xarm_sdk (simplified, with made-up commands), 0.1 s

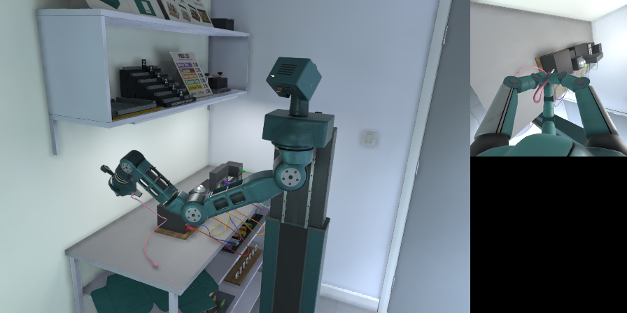R 123 -606 1130, -72 -29 -63, -61 69 39, 7, tips 0 -13 152, 8 5 151, -12 7 152. Base. Camera 1093 249 1671, -88 -38 -30, -41 91 4
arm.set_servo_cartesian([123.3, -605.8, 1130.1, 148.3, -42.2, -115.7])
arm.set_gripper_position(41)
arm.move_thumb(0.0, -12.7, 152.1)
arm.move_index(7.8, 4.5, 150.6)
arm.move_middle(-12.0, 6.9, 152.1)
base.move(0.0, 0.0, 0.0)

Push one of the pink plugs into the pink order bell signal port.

arm.set_servo_cartesian([112.8, -588.2, 1112.9, 148.3, -42.2, -108.2])
arm.set_gripper_position(0)
arm.move_thumb(0.0, -10.6, 151.6)
arm.move_index(8.2, 4.7, 150.7)
arm.move_middle(-7.5, 4.4, 149.7)
base.move(-0.1, 0.0, 0.0)
